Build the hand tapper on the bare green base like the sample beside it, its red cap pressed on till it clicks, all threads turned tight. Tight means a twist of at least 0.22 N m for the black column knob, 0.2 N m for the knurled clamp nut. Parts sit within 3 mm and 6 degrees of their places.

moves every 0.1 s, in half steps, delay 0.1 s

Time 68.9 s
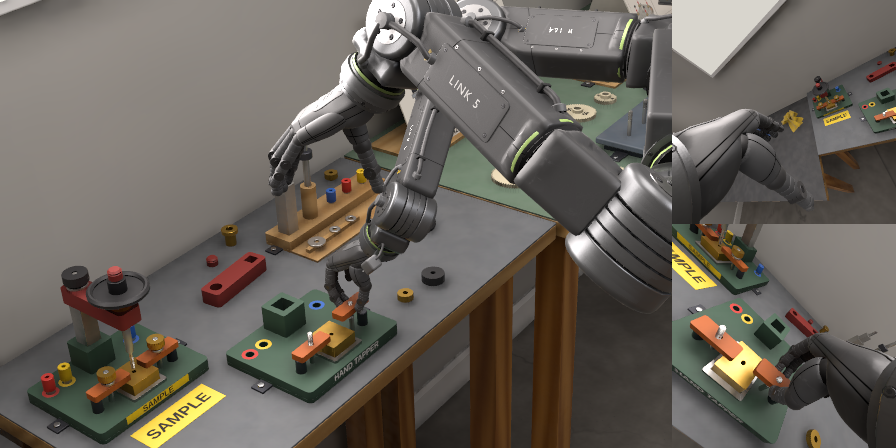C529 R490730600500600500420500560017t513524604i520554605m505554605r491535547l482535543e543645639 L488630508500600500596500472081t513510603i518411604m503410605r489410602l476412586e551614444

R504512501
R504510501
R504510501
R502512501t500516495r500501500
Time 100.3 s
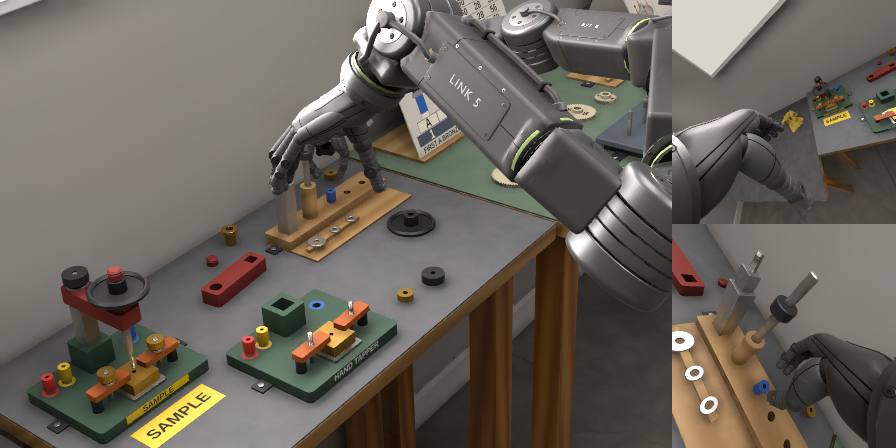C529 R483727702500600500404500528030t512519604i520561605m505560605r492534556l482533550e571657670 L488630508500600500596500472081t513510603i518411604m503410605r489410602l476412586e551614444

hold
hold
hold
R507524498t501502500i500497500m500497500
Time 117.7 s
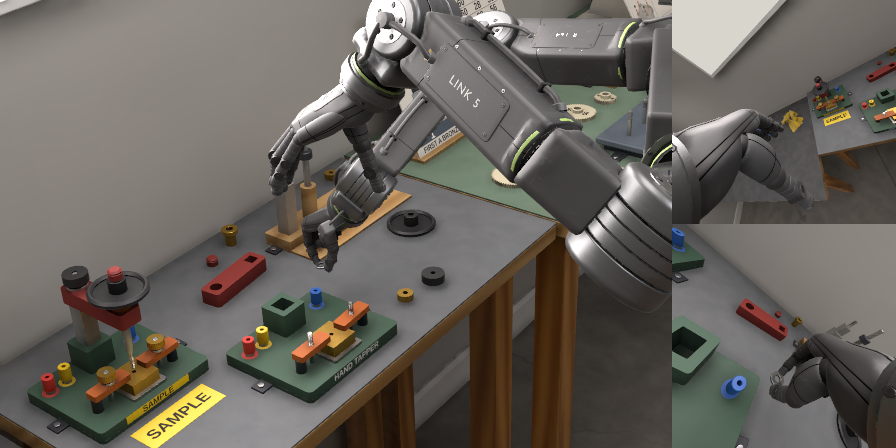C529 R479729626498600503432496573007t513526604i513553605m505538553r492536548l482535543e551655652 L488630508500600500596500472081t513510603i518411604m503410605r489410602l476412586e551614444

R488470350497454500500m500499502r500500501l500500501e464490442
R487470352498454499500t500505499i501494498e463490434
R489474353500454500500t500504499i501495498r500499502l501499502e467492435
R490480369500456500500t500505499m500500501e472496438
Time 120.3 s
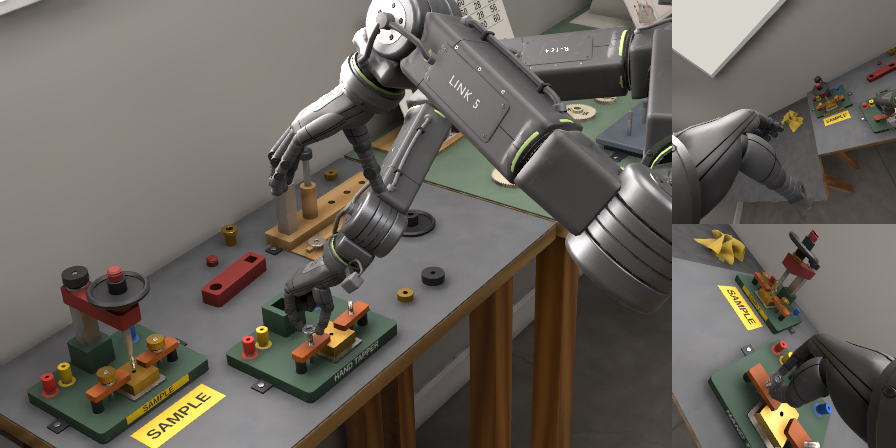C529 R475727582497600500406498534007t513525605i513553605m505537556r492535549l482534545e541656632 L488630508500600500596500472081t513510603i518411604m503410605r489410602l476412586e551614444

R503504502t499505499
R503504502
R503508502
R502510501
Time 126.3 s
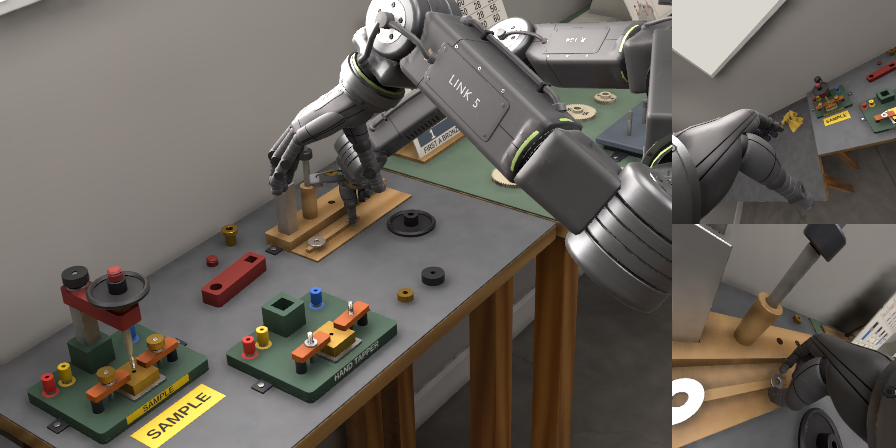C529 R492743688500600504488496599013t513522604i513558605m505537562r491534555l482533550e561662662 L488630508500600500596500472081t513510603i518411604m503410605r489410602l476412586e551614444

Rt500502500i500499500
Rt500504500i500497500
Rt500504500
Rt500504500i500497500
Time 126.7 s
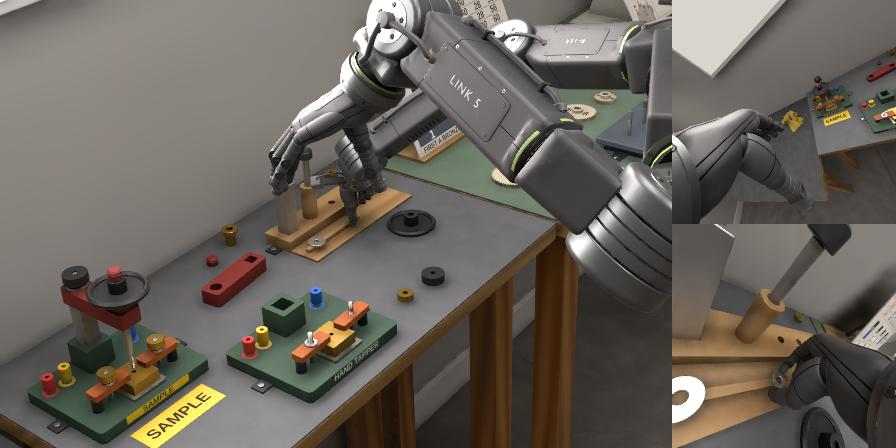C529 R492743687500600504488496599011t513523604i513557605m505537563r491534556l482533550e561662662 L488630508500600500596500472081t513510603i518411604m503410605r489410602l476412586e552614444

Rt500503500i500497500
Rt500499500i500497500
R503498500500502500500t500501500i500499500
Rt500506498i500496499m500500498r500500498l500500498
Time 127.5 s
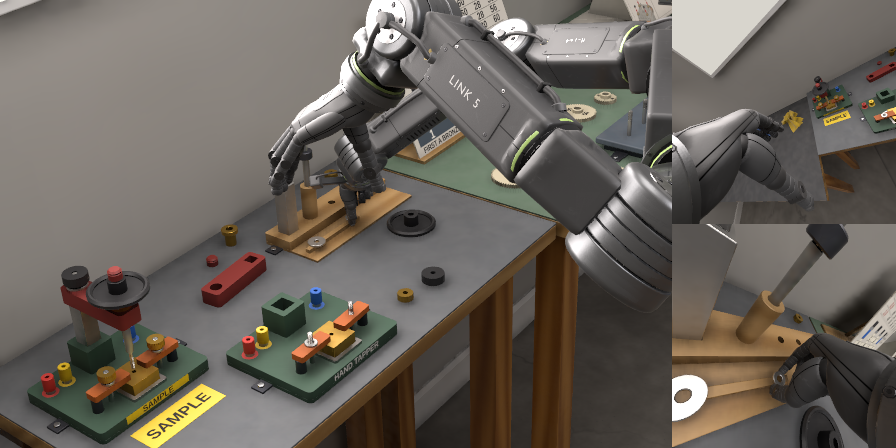C529 R492742686500600504488496599007t513526604i513555605m505537560r491534553l482533548e561662662 L488630508500600500596500472081t513510603i518411604m503410605r489410602l476412586e551614444

R502462411500464500500t500507499m500500497r500500498l500500498e511460518
R501466387500454500500t500508498i500493498r500500498l500500498e507462513
R500468374500448500500t501509497i501492498m500500497r500500498
R499470366497446500500t501510497i501490498r500500498l500501498
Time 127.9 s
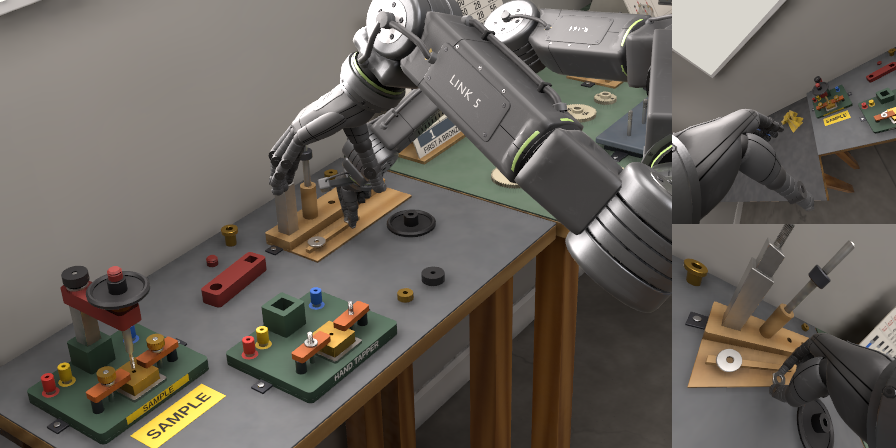C529 R491736672499600504470496595007t513527604i513555605m505537557r492534551l482533546e563656665 L488630508500600500596500472081t513510603i518411604m503410605r489410602l476412586e551614444

R500470362497446500500t501511497m500500498r500500498
R498470360498446499500i502489497m500500498r500501498l500501498e487480490
R500470359498446499500m500501498e478478483
R498470360500446500500r500501499e474478478
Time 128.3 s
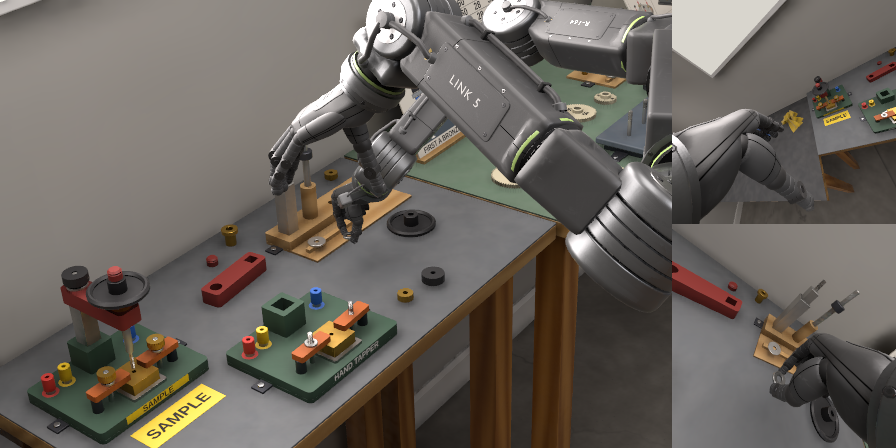C529 R491731651498600503443496582006t513527604i513555605m506537554r492534548l482534544e563652665 L488630508500600500596500472081t513510603i518411604m503410605r489410602l476412586e551614444

R500472362498448499500e471484473
R500470362500448500500e467486467
R500472362498448499500e465484463
R500474364498446499500r500501499e467484465
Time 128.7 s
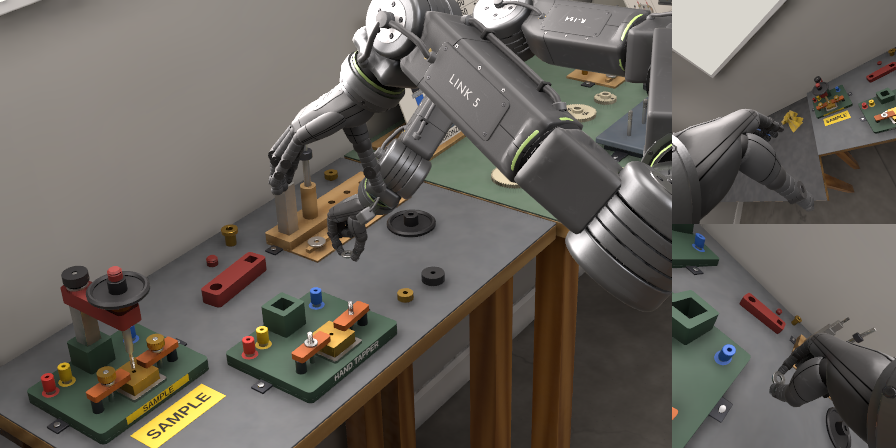C529 R490727629498600503422496563007t513527604i513554605m505538553r492535548l482535543e558649661 L488630508500600500596500472081t513510603i518411604m503410605r489410602l476412586e551613444

R498474370497446500500e466486462
R500480384499450502500e473490467
R500488404499458502500e476496469
R501502430500470500500e477502470
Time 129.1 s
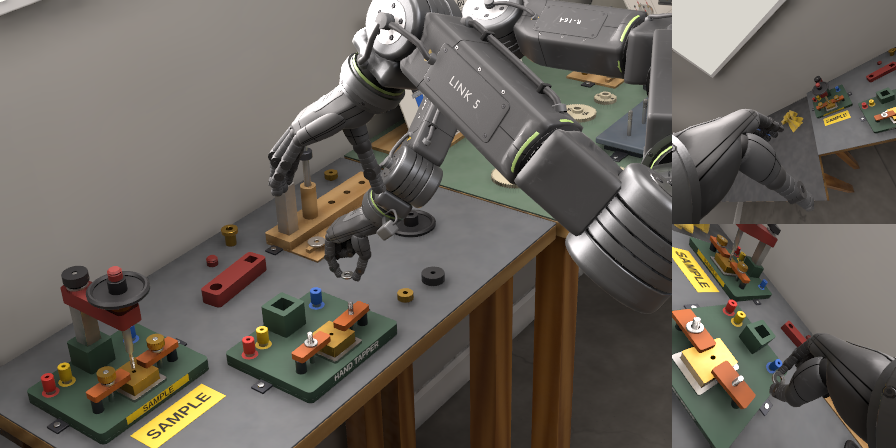C529 R490723608497600502408496538007t513527604i513554605m505538553r492536547l482535543e553646655 L488630508500600500596500472081t513510603i518411604m503410605r489410602l476412586e551614444

R502516451
R503520472
R504520488
R502514497
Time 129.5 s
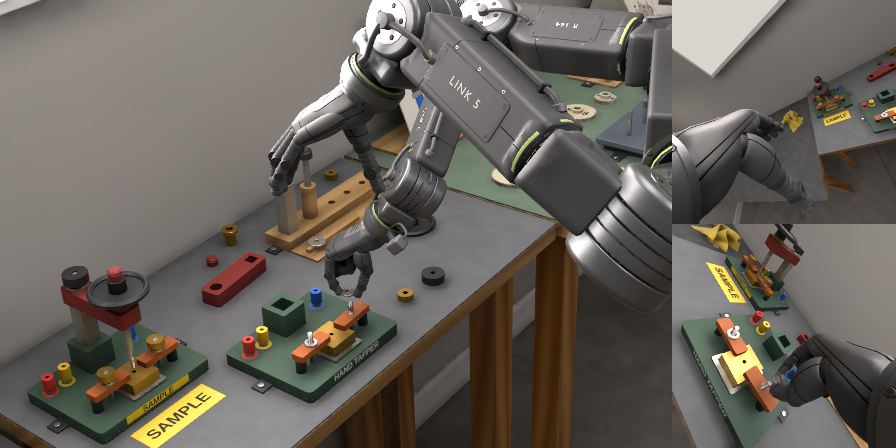C529 R490725600497600502404497529007t513527604i513554605m505538553r492536547l482535543e550647651 L488630508500600500596500472081t513510603i518411604m503410605r489410602l476412586e551614444

hold
R502504501
hold
hold
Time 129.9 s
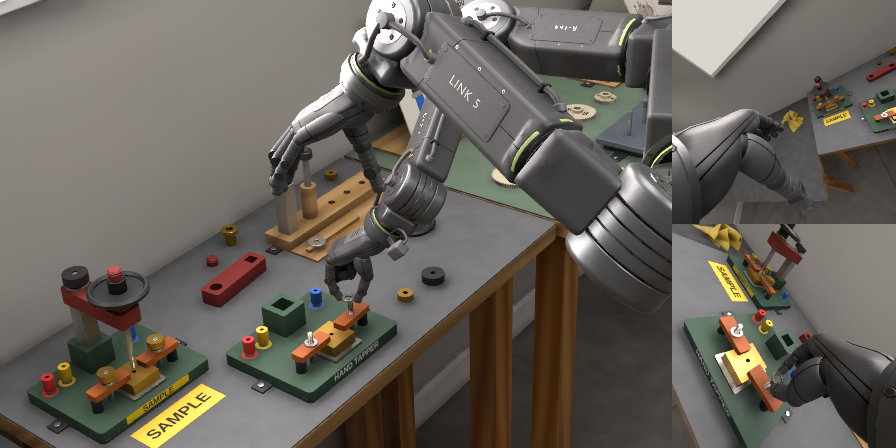C529 R489727600497600501404497529007t513527604i513554605m505538553r492536547l482535543e549649650 L488630508500600500596500472081t513510603i518411604m503410605r489410602l476412586e551614444

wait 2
R506500502497500500500
R507500500
R507502500
R506504499
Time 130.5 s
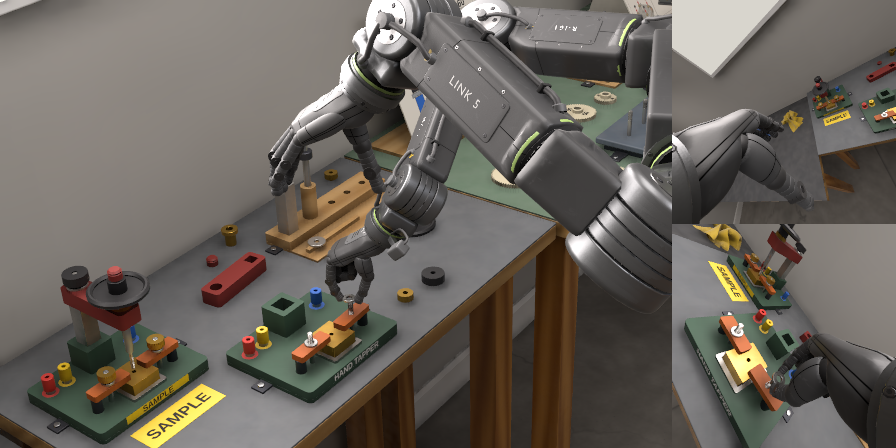C529 R490727600497600501404497529007t513527604i513554605m505538553r492536547l482535543e550649651 L488630508500600500596500472081t513510603i518411604m503410605r489410602l476412586e551614444

R504506501
R503508500
R502510501
R502512501
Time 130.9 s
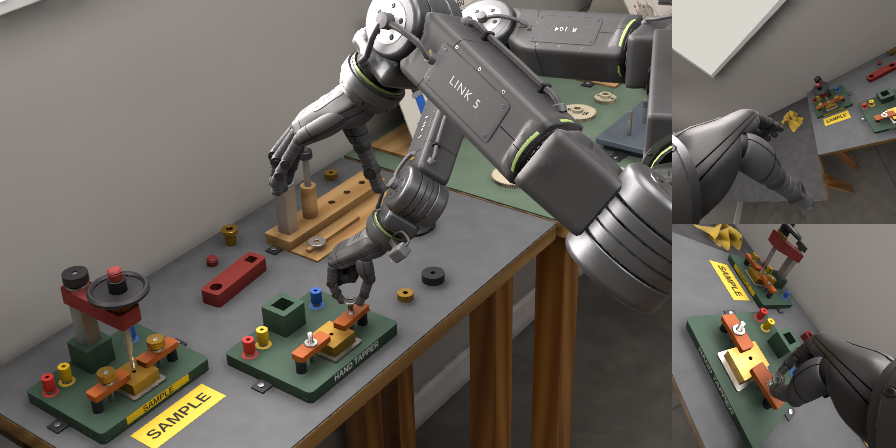C529 R490728600497600500404497529007t513527604i513554605m505538553r492536547l482535543e550650651 L488630508500600500596500472081t513510603i518411604m503410605r489410602l476412586e551614444

R503512502
R503514502
R503514502
R503514500
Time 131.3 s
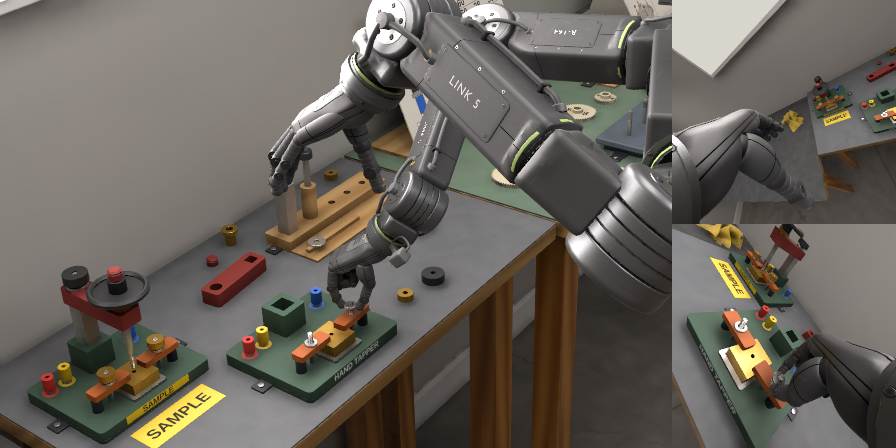C529 R490731600497600500404497529007t513527604i513554605m505538553r492536547l482535543e550651650 L488630508500600500596500472081t513510603i518411604m503410605r489410602l476412586e551614444

hold
hold
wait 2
Rt500505499i500495499
Rt501500500i500499500
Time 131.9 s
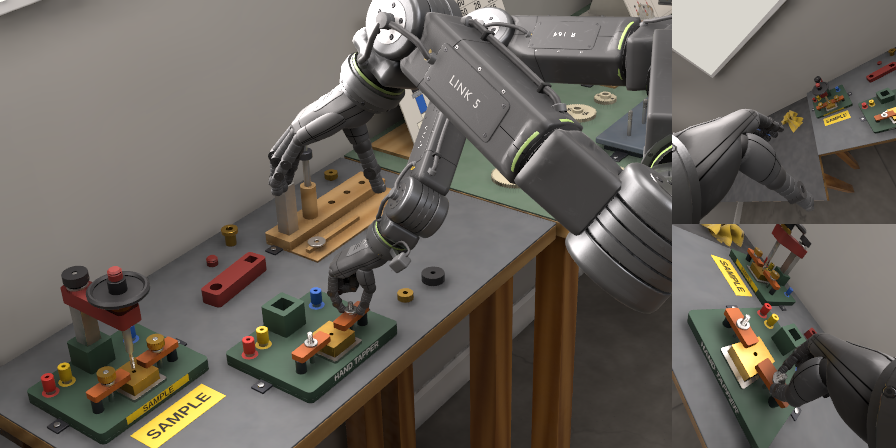C529 R490732600497600500404497529007t513527604i513555605m505538553r492536547l482535543e549652650 L488630508500600500596500472081t513510603i518411604m503410605r489410602l476412586e551614444

Rt500499500i500501500
Rt500499500i500501500
Rt500498500i501502500
Rt500497500i500503500
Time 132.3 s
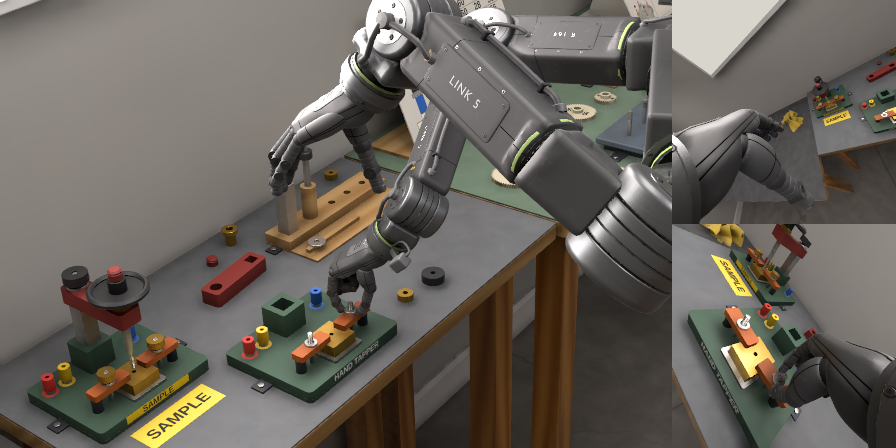C529 R490732600497600500404497529010t513525605i513557605m505538553r492536547l482535543e549652650 L488630508500600500596500472081t513510603i518411604m503410605r489410602l476412586e551614444

Rt500494500i500505500m500499503r500500502l500500501
Rt500494500i499503500m500500505r500499503l500499504
Rm500500505r500498504
R503500502m500500505r500499505l500499502
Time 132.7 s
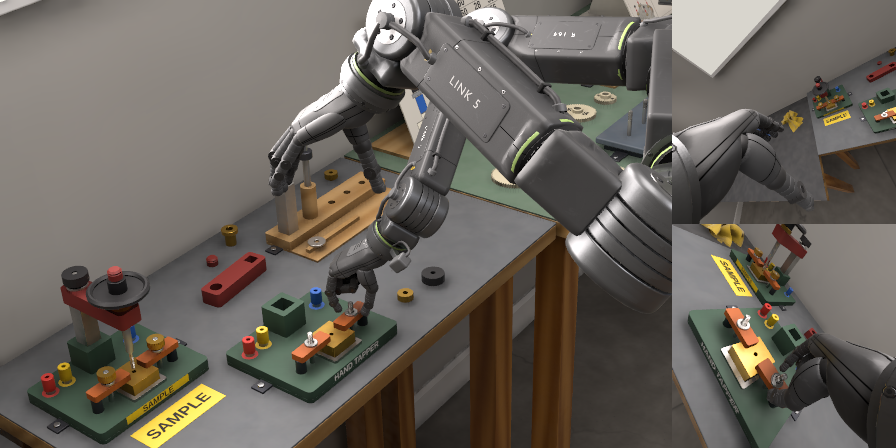C529 R490732600497600500404497529017t513519605i513561605m506537556r492535550l482534546e549652650 L488630508500600500596500472081t513510603i518411604m503410605r489410602l476412586e551614444

R503490502m500499504r500500503l500500501
R503470502m500499504r500501503l500500501
R502450501m500500502r500500502e502466507
R502434501l501500501e501454508
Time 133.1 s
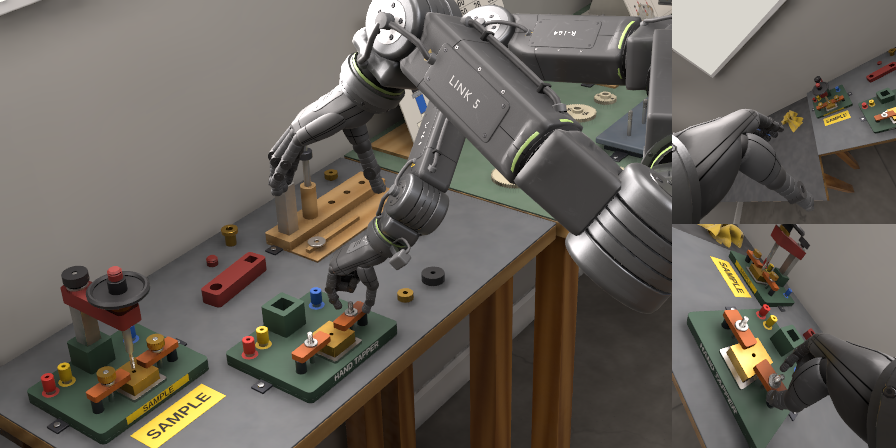C529 R490730600497600500404497529018t513518605i513561605m506536562r492535554l481534547e550652650 L488630508500600500596500472081t513510603i518411604m503410605r489410602l476412586e551614444

R502434501r500499501l501499502
R503442500l501499502
R502458501l500500501
Rl500500501
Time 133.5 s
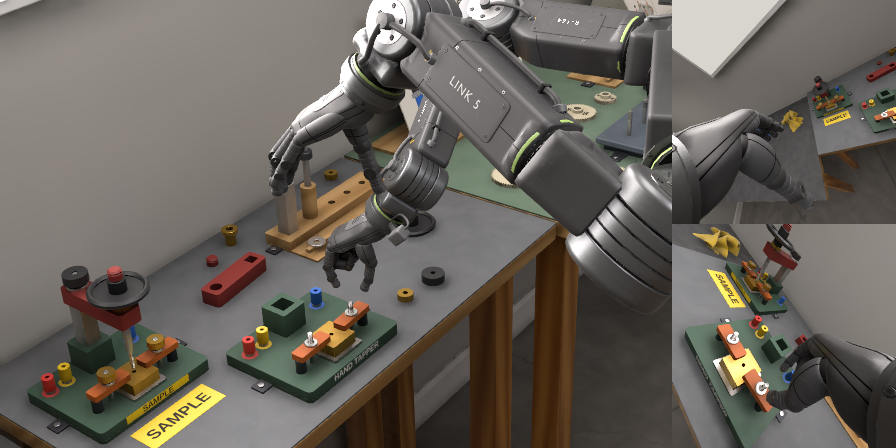C529 R490720600497600500404497529018t513518605i513561605m506537562r492534555l482533549e550645652 L488630508500600500596500472081t513510603i518411604m503410605r489410602l476412586e551614444

R503490502
hold
hold
hold
B503499500
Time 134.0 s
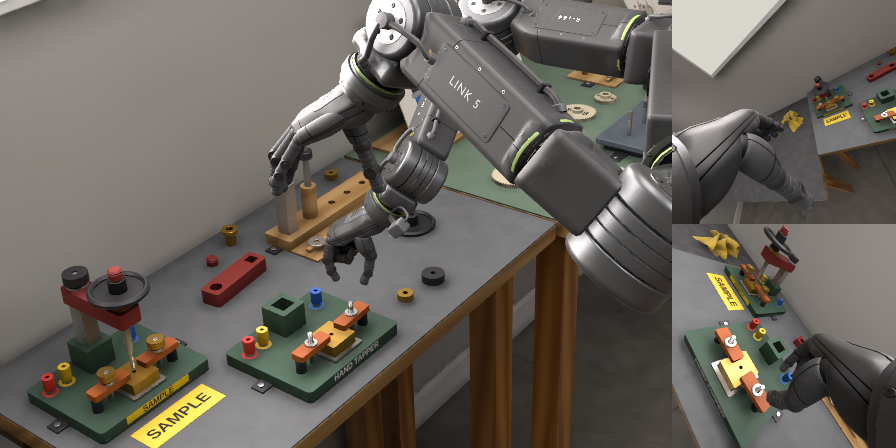C529 R490718600497600500404497529018t513518605i513561605m506537562r492534555l482533550e551644652 L488630508500600500596500472081t513510603i518411604m503410605r489410602l476412586e551614444

B512494500
B525488500
L496500509500500500500 B537482500
B545478500
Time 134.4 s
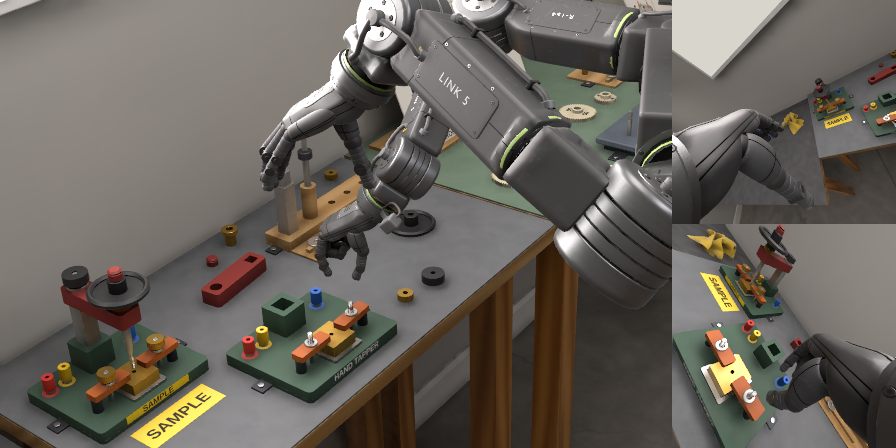C529 R486718604496600501404496529018t513518605i513561605m506537562r492534555l482533550e547644656 L484630511500600500596500472081t513510603i518411604m503410605r489410602l476412586e547614448

L493502510 B549476500
B548477500
B542480500
B532485500
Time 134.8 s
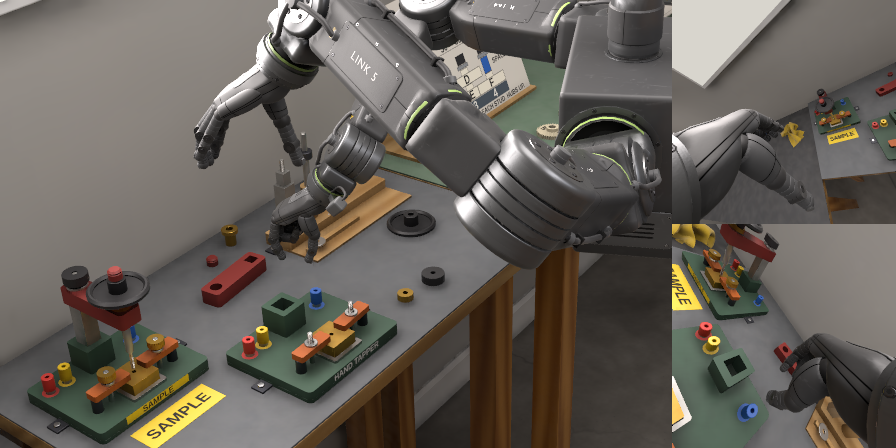C529 R468719620497600500404497529018t513518605i513561605m506537562r492534555l482533550e531644670 L465630528501600500596499472081t513510603i518411604m503410605r489410602l476412586e532614462

B519491500
hold
hold
hold
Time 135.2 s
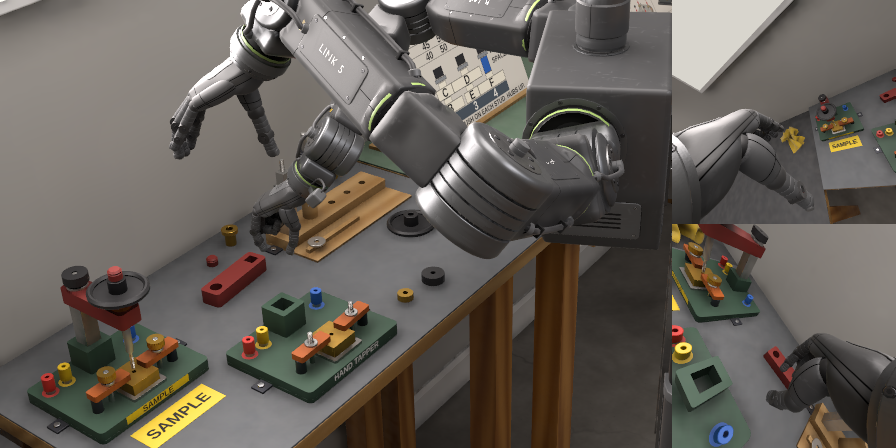C529 R463719625497600500404497529018t513518605i513561605m506537562r492534555l482533550e523643677 L460630533500600500596500472081t513510603i518411604m503410605r489410602l476412586e524615468

hold
hold
hold
hold
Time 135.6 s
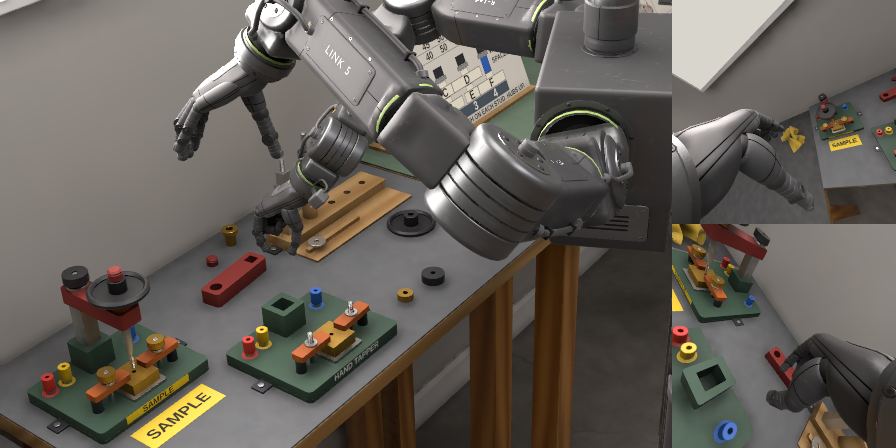C529 R463718624497600500404497529018t513518605i513561605m506537562r492534555l482533550e524644676 L461630532500600500596500472081t513510603i518411604m503410605r489410602l476412586e524614468

hold
hold
hold
hold
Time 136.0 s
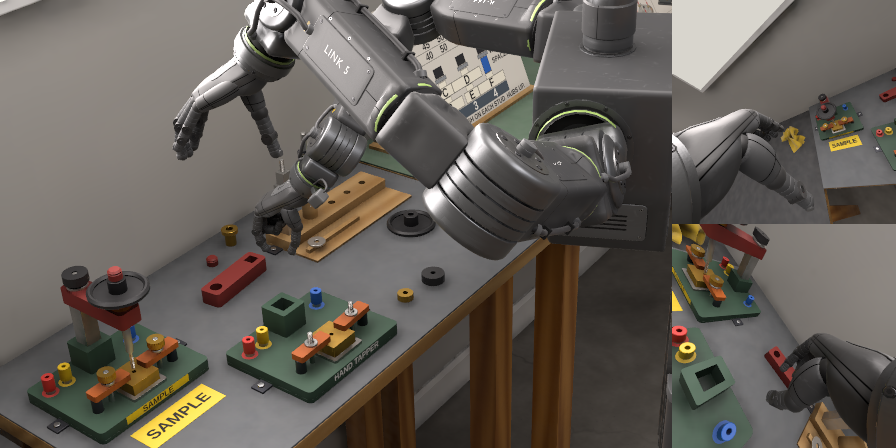C529 R463718624497600500404497529018t513518605i513561605m506537562r492534555l482533550e524643676 L461630532500600500596500472081t513510603i518411604m503410605r489410602l476412586e524614468

hold
hold
hold
hold
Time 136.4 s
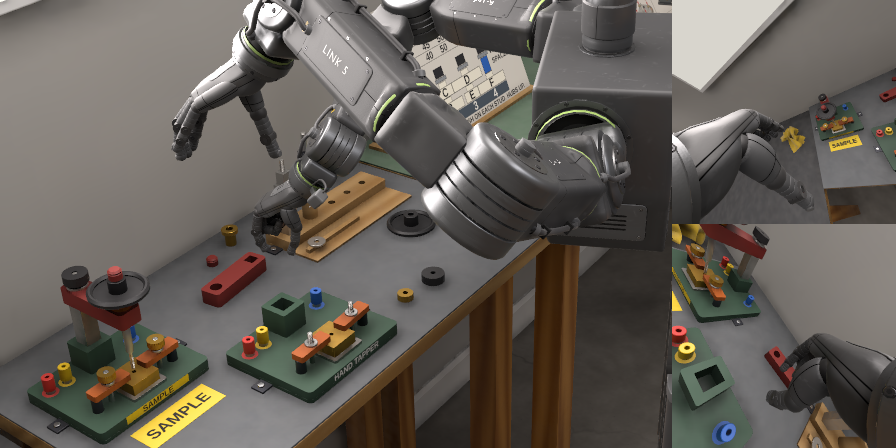C529 R463718624497600500404497529018t513518605i513561605m506537562r492534555l482533550e523644676 L460630532500600500596500472081t513510603i518411604m503410605r489410602l476412586e524614468

hold
hold
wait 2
Rt500498501i500502501m500500502
Rt500491501i501510501m499501513
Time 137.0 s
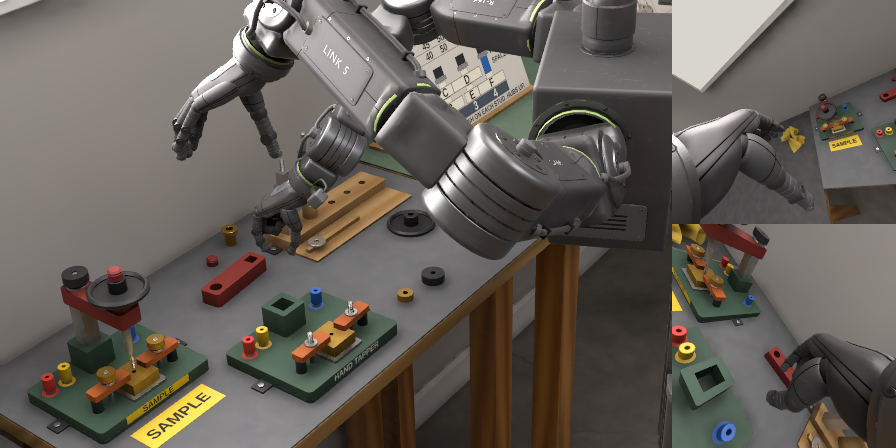C529 R463718624497600500404497529018t513518605i513561605m506537562r492534555l482533550e523644676 L461630532500600500596500472081t513510603i518411604m503410605r489410602l476412586e524614468

Rt500482501i502519501m498516533
Rt500476499i504523499m498537539
Rt500480497i505517497m501547527
Ri505509498
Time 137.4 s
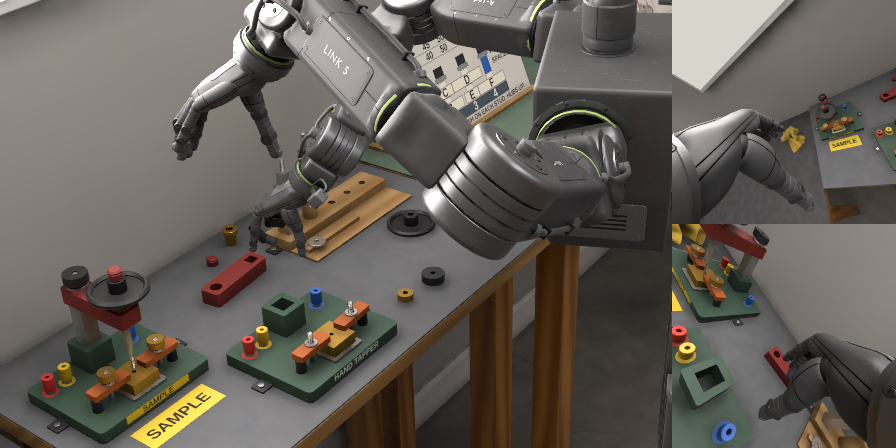C529 R463718624497600500404497529062t513497605i516583606m503560601r492534555l482533550e523644676 L461630532500600500596500472081t513510603i518411604m503410605r489410602l476412586e524614468

Rm502520501
hold
hold
hold
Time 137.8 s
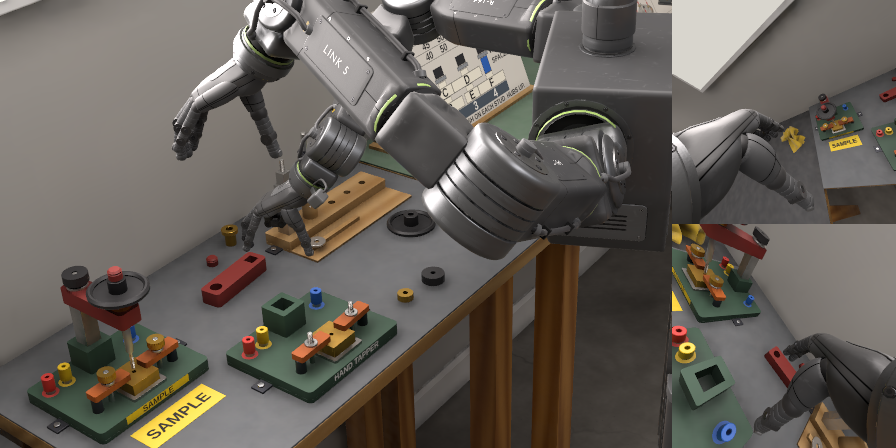C529 R463718624497600500404497529081t512489603i520589604m506589606r492534555l482533550e523644676 L461630532500600500596500472081t513510603i518411604m503410605r489410602l476412586e524614468

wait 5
R519502527500510500500t500509501i500493501m500497499
R536506558500520500500t500515501i500488501m500491499
R558510592500532500500t500516501i500486501m500488500e546506555
R571512612498540499500t500514500i500488500m500487500e559504565
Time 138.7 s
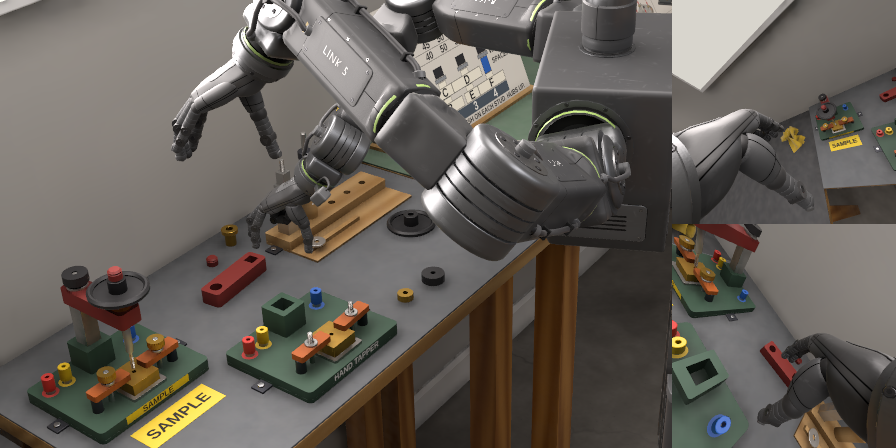C529 R466719629497600501406497535068t513500604i520579605m506583605r492534555l482533550e525644679 L460630532500600500596500472081t513510603i518411604m503410605r489410602l476412586e524614468

R578514625498544499500t500511500i500489500m500487500e571500572
R581514628498546499500t500506500i500491500m500488500
R580514629498548499500t500504500i500495500m500495500
R580514629501548498500t500499500i501500500e587510564
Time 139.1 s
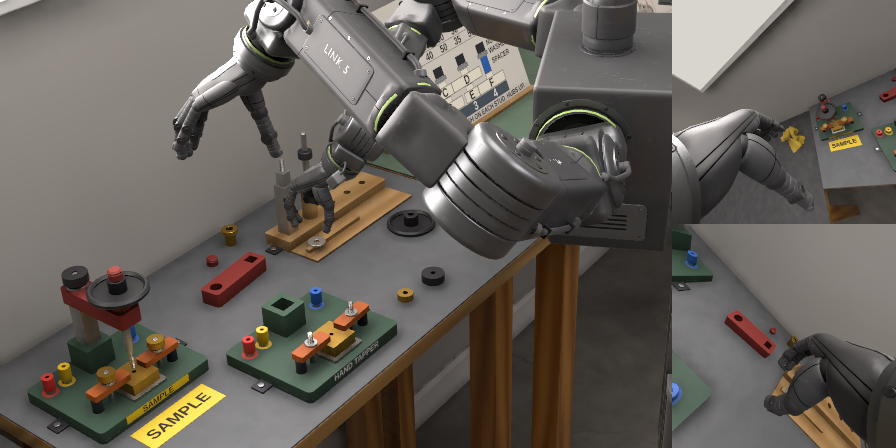C529 R477721648497600500417498555042t513512604i520566606m505567605r492534555l482533550e536644690 L461630532500600500596500472081t513510603i518411604m503410605r489410602l476412586e524614468

R579514631501550498500t500505500i500498500m500499500l500500499e586508558
R575516633501550498500t500501500i500499500m500498500l501500500e585506550
R566514631500552497500t500503500i500497500l501500500e581506542
R557514629500552497500t500499500i500500499l500500501e575504534
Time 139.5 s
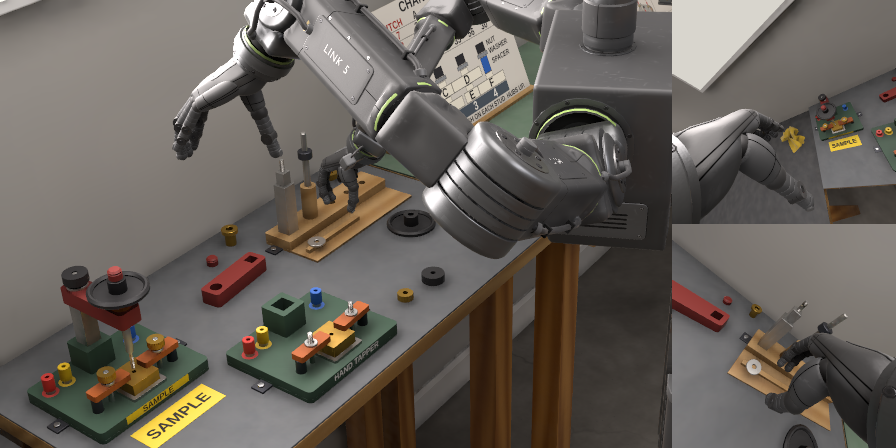C529 R489724668498600500435498576038t513515604i520565606m505566605r492534555l482533550e550646700 L461630532500600500596500472081t513510603i518411604m503410605r489410602l476412586e524614468

R546512628498552499500i500500499m500499500e566506525
R534512630500550500500i500501500e554500521
R522512635500548500500
R508510642501546498500
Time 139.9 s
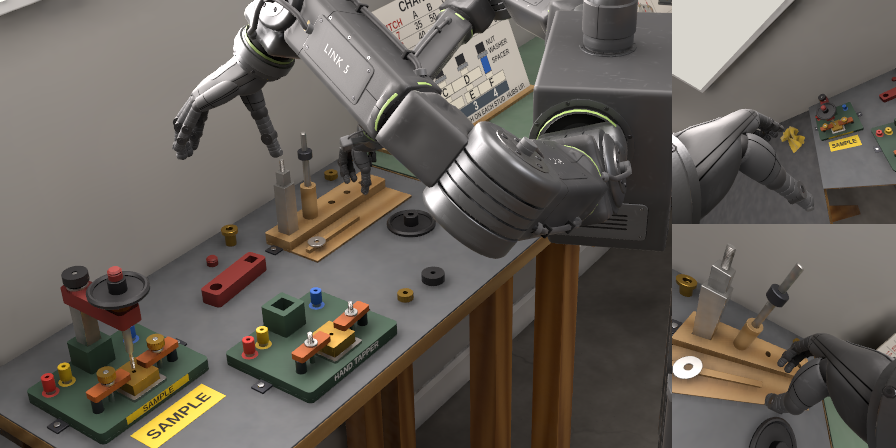C529 R496726689499600500458500591038t513514604i520565605m505565605r492534555l482533551e562646705 L461630532500600500596500472081t513510603i518411604m503410605r489410602l476412586e524614468

R489508643501546498500
R471508644501546498500
R453506640500546500500
R444506633500546500500e427512474
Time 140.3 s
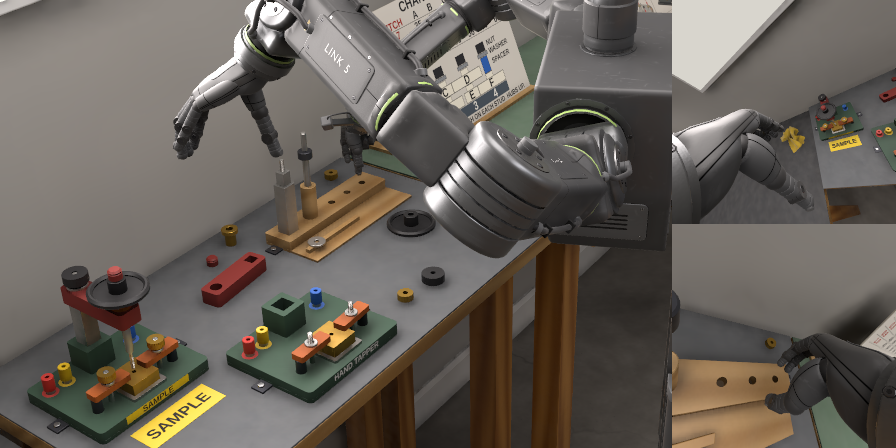C529 R494728712500600500482500598038t513514604i520565605m505565605r492534555l482533551e564647705 L461630532500600500596500472081t513510603i518411604m503410605r489410602l476412586e524614468

R444508616500542500500
R452514596502538501500
R465520569502526501500
R477524543
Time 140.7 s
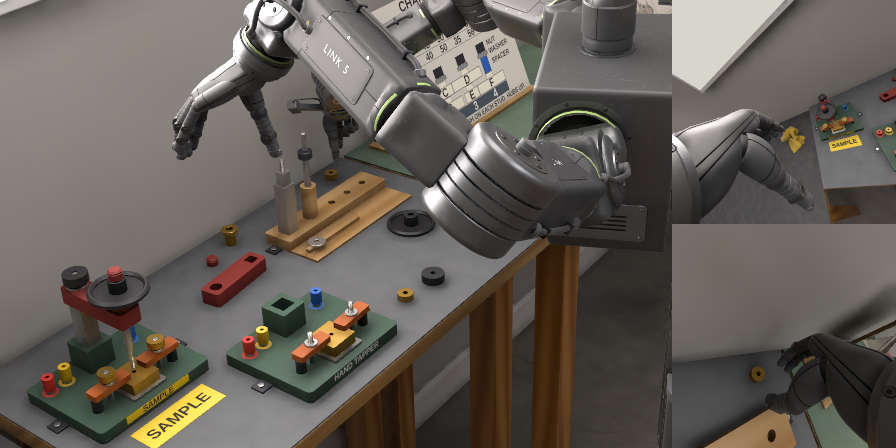C529 R486730730500600499506501600038t513514604i520565605m505565605r492534555l482533551e554650701 L461630532500600500596500472081t513510603i518411604m503410605r489410602l476412586e524614468

R489524522
R494522508
R499514502
R500510500
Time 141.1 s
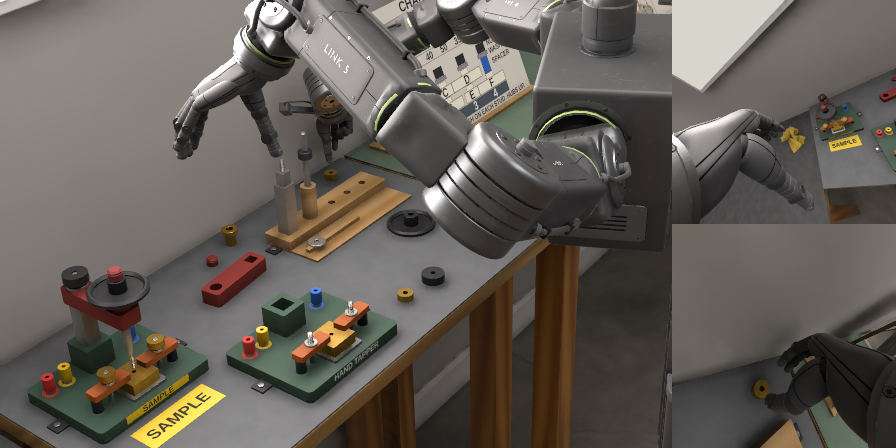C529 R484733735500600500510500600038t513514604i520565605m505565605r492534555l482533551e548654698 L461630532500600500596500472081t513510603i518411604m503410605r489410602l476412586e524614468

hold
hold
hold
hold
R502524494t500501500l500500499
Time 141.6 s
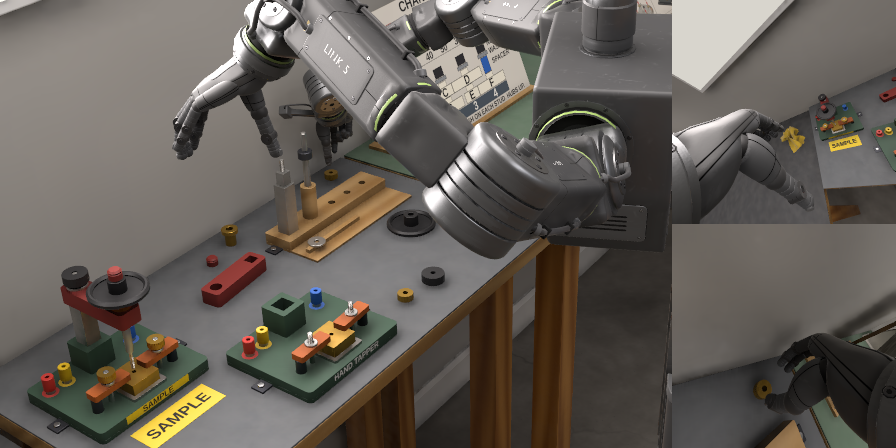C529 R483735735500600500509500600038t513514604i520565605m505565605r492534555l482533551e548655698 L461630532500600500596500472081t513510603i518411604m503410605r489410602l476412586e524614468

R502546494t500506500i500497500m500498500r500500499
R502558494t500502500i500498500r499500500
R501552496t500503500i500498500
R502534497t501508498i500495499m500495499r500500499l500500499
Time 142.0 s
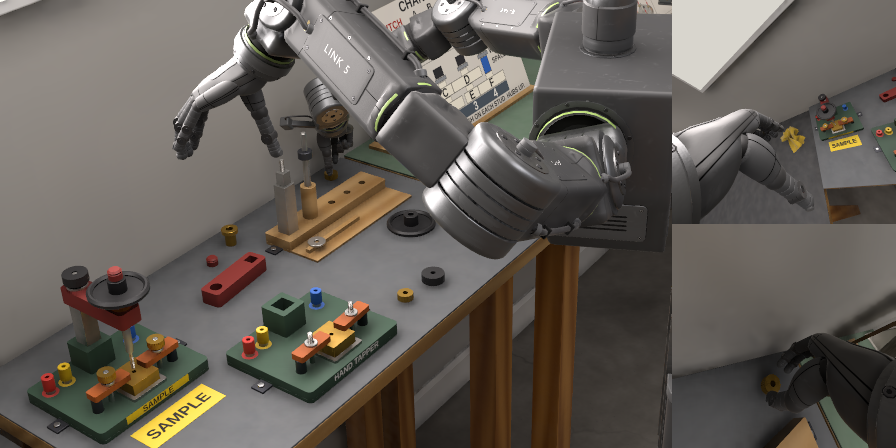C529 R483741734500600500509500600033t513517604i520563605m505563605r491534555l482533550e546658696 L461630532500600500596500472081t513510603i518411604m503410605r489410602l476412586e524614468

Rt500502500i500499500m500499500r501500500l501500500
Rt500498500r500500501
Rt499499501i500499501m500499501r500500501l500500501
Rt500503500i500496500m500496500
Rt500504500i500495500m500495500
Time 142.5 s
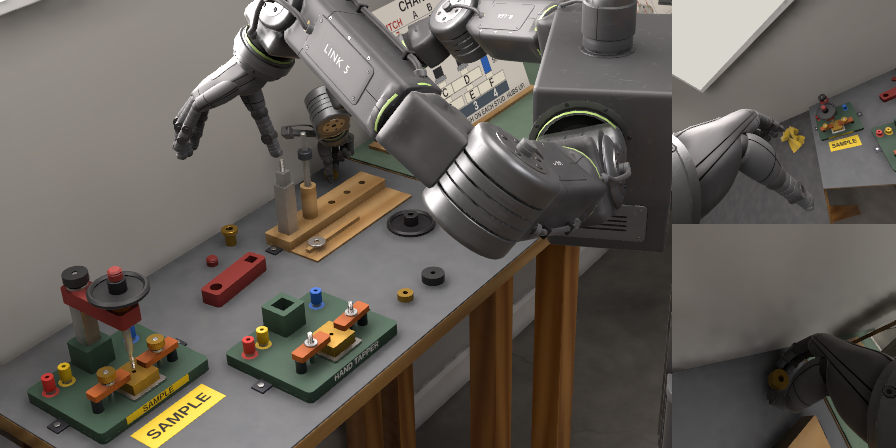C529 R484744734500600500509500600030t513519604i520561605m505561605r492533555l482533550e545661695 L461630532500600500596500472081t513510603i518411604m503410605r489410602l476412586e524614468

Rt500504500i500494500m500495500
Rt500504500i500495500m500495500
Rt499500500i500499500m500499500
Rt501506499i499498499m500498499r500500499l501500499
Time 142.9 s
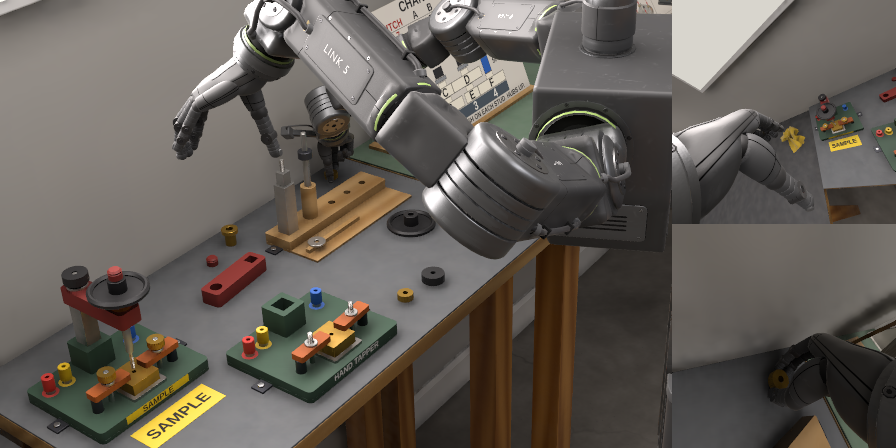C529 R483744734500600500509500600022t513522605i520556606m505556605r492533555l482533550e545661695 L461630532500600500596500472081t513510603i518411604m503410605r489410602l476412586e524614468

Rt501513497i499495498m500496498r500500498l501500498
R504496498t502516495i499493497m500494497r500500497
R513472490i499493498l501500498
R527448478500496500500t502515496i499491498m499492498r500500498l501500498e534454528
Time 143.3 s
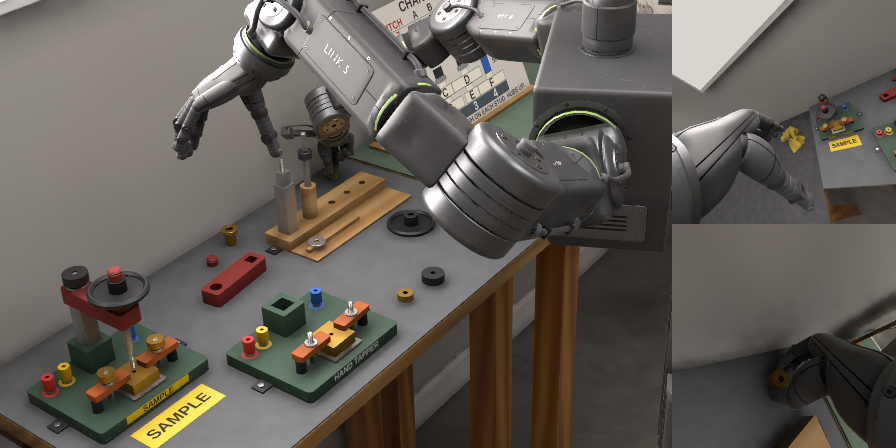C529 R484744734500600500509500600020t513523604i520555605m506556605r492533554l482533549e545661695 L461630532500600500596500472081t513510603i518411604m503410605r489410602l476412586e524614468

R546442462500484500500r500500498
R567452445500468500500r500500498l500500498
R579468422500456500500m500493497r500500498l500500498
R584480400500452500500
